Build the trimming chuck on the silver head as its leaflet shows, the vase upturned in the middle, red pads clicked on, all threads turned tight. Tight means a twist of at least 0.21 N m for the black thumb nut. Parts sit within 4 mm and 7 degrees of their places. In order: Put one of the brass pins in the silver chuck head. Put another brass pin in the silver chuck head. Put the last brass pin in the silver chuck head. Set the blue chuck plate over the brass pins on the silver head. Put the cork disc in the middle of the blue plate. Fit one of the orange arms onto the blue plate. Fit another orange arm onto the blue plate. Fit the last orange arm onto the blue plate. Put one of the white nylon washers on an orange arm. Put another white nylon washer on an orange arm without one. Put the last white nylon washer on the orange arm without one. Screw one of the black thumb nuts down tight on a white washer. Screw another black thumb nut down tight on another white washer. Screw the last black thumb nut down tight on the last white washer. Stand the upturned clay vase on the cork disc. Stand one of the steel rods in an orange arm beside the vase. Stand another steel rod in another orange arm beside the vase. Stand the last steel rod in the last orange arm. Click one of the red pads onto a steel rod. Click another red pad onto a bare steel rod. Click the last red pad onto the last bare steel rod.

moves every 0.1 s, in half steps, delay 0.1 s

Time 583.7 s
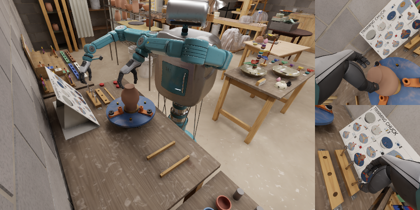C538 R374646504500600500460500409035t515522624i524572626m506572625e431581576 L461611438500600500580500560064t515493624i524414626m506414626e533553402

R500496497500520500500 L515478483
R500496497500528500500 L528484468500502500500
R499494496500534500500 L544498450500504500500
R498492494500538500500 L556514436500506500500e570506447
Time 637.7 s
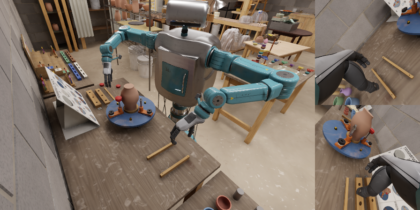C538 R419644497500600500499500400062t515508624i524585625m506585625e443584589 L527635365500600500590500544064t515493624i524414626m506414626e621578387

R507540599500518500500e585504560
R508542601502518499500e586504552
R508542598502518499500e583504541
R507542593502516499500e576504532
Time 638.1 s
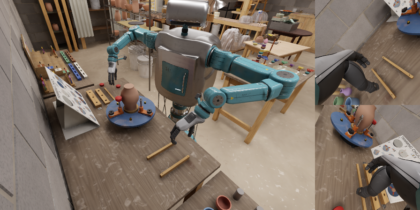C538 R421652518500600499486499401062t515508624i524585625m506585625e462585601 L527635366500600500590500544064t515493624i524414626m506414626e621578387

R505538578501514502500e561500523
R503534559501510502500e545504515
R503526533500506500500
R501514514
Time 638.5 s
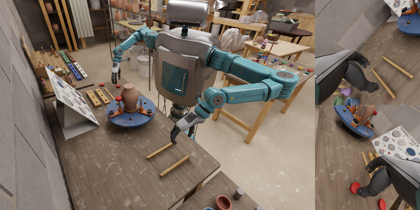C538 R422660533500600499477499403062t515508624i524585625m506585625e472586604 L527634366500600500590500544064t515493624i524414626m506414626e621578387

R499508506
R501506504
hold
hold
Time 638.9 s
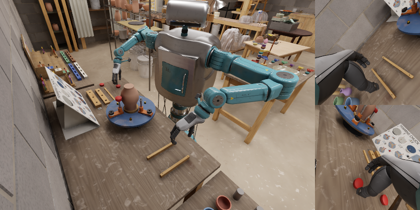C538 R422662535500600499477499403062t515508624i524585625m506585625e472586604 L527634365500600500590500544064t515493624i524414626m506414626e621578387

hold
R498508501t501507500i500494500m500495500
R497516502502502499500
R495526504t500506500m500495500
R497534505t500505500i500495500m500495500
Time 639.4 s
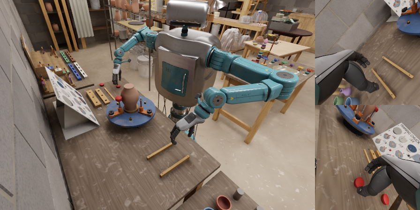C538 R421664535500600500476500403052t515514624i524580625m506581625e471587604 L527634365500600500590500544064t515493624i524414626m506414626e621578387

R497536502501500502500i500495500m500495500
R498534501t500503500i500495500m500495500
R498526501t500503500i500495500m500495500
R498518501t500503500i500496500m500495500
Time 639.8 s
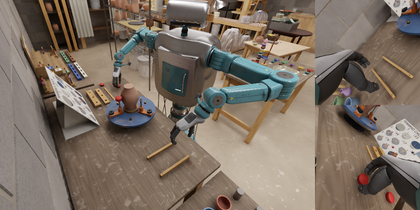C538 R421672536500600501476501403042t515518624i523575625m506575625e468588603 L527634365500600500590500544064t515493624i524414626m506414626e621578387

Rt500503500i500496500m500495500
Rt500503500i500496500m500495500
Rt500503500i500496500m500495500
Rt500504500i500496500m500495500
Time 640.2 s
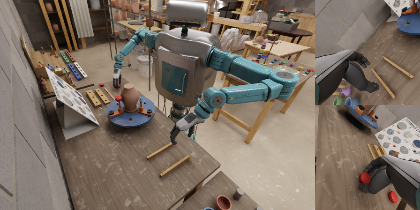C538 R421673536500600501476500403033t515521624i523569625m506569625e468588602 L527634365500600500590500544064t515493624i524414626m506414626e621578387

Rt500499500i500496500m500499500
Rt500501500i501500500m500499499
Rt501513498i499495499m500494498
Rt502526493i499490497m500488495
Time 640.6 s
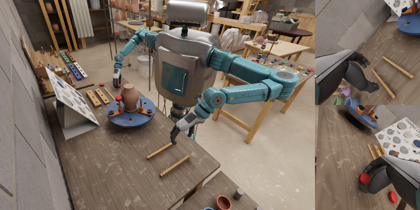C538 R421673536500600501476501403031t515521624i524567625m506567625e468588603 L527634365500600500590500544064t515493624i524414626m506414626e621578387

Rt503534488i498484495m499484493
R500490500t503532489m499484493
R500476500t503532489i497483495m499482493
R502462499
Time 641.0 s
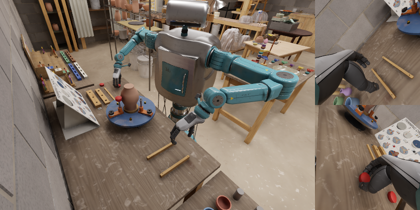C538 R421671536500600501476501403027t516524624i524566625m506566625e468588603 L527634365500600500590500544064t515493624i524414626m506414626e621578387

R502456499e521494507
R500462500e518494506
R498470501e511492504
R500484500e504494502
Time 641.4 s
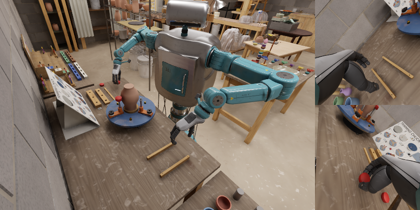C538 R421663536500600501476501403027t516524624i523566625m505566625e472586604 L527634365500600500590500544064t515493624i524414626m506414626e621578387

hold
R500500500
Rt502533488m500484493
R500498500
R500486500
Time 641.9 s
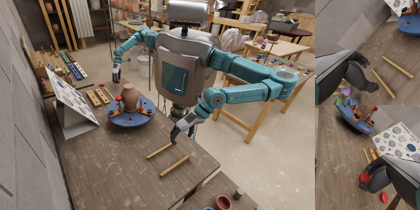C538 R421662536500600501476500403027t516524624i523566625m505566625e472586604 L527634365500600500590500544064t515493624i524414626m506414626e621578387

R500472500
R500448500
R500424497
R503408490e515484503
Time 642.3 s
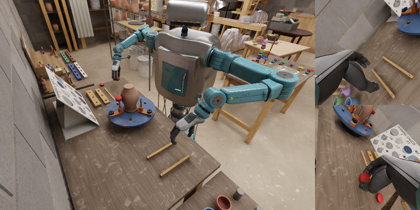C538 R421651536500600501476501403027t516524624i523566625m506566625e475583605 L527634365500600500590500544064t515493624i524414626m506414626e621578387

R505404478e510490503
R509410460
R513420439
R518430420t501533488
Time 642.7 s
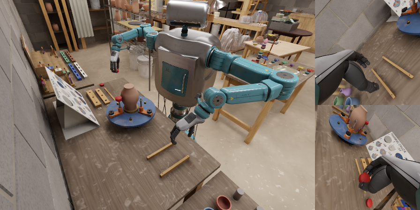C538 R423632528500600501476501403027t516524624i523566625m506566625e473579605 L527634365500600500590500544064t515493624i524414626m506414626e621578387

R520436408
R521438404
R521438404e409500459
R521440404e402504447
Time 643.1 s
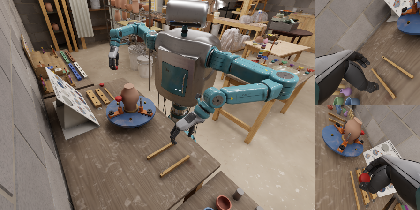C538 R427619508500600501476501403027t515524624i523566625m506566625e456577598 L527634365500600500590500544064t515493624i524414626m506414626e621578387

R521438404497498500500e398504432
R523440403
R523440403
R528448407
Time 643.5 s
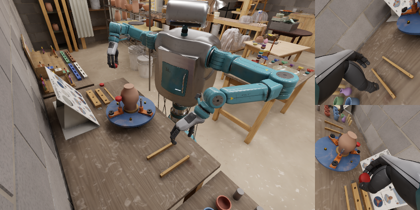C538 R432606487500600500477500403027t515524624i523566625m506566625e434577581 L527634365500600500590500544064t515493624i524414626m506414626e621578387

R538458409
R550474412
R564488417
R575502418e462486374
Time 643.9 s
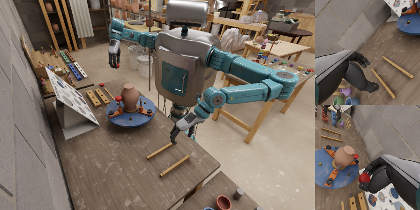C538 R442600469500600500477500403027t515524624i523566625m506566625e420576556 L527634365500600500590500544064t515493624i524414626m506414626e621578387

R581510419e473484371
R582512420
R583512422
R583512422
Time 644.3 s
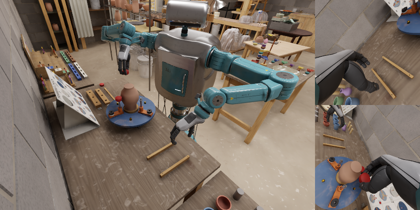C538 R459602452500600500476500403027t515524624i523566625m506566625e416573528 L527634365500600500590500544064t515493624i524414626m506414626e621578387

R582512423
R574518429
R563526441
R543540458e521512443
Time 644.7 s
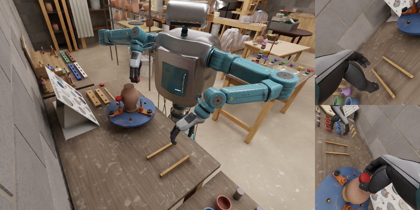C538 R475606437500600500477500403027t515524624i523566625m506566625e422573503 L527634365500600500590500544064t515493624i524414626m506414626e621578387

R526552475e511518471
R511556489e503532488
R503552498e499532498
R500536500
